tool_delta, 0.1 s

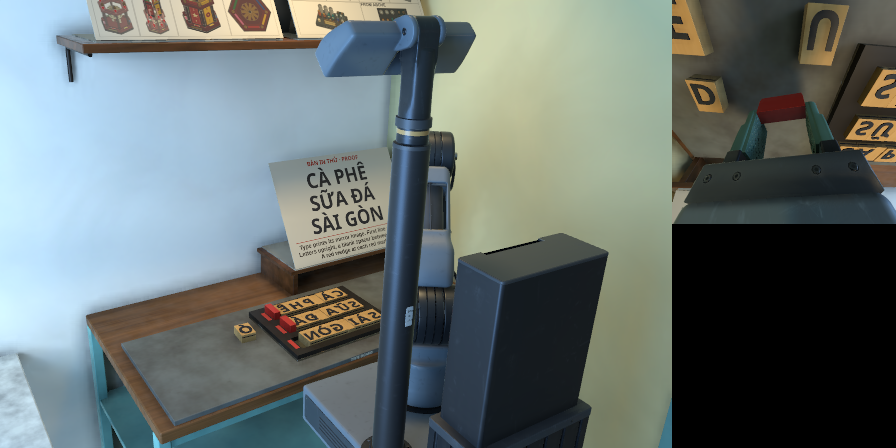R 203 709 1458, 0 100 0, -65 1 -76, 49. Base. Camera 790, 1 35 94, 100 -4 0

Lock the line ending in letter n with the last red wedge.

R495527486500500488491 B500500500
